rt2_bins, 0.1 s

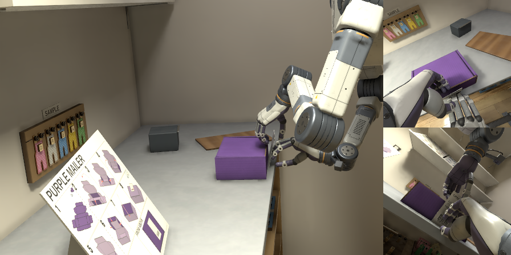R 316 -43 821, 88 1 -47, 47 1 88, 16, tips 15 32 125, 21 62 125, 4 62 125, -12 63 121, -28 65 109. L 324 -45 902, -13 -28 -95, -99 -3 14, 32, tips 15 -23 124, 21 -70 125, 4 -70 125, -12 -71 121, -27 -72 109. Base. Camera 248 1558 1335, 21 -95 -23, -98 -19 -8

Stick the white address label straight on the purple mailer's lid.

0 128 128 128 128 128 128 213 128 128 128 128 128 128 128 128 128 128 128 128 128 128 128 128 128 128 128 128 128 192 128 128 128 128 129 128 128 129 128 128 129 128 128 129 128 128 128 128
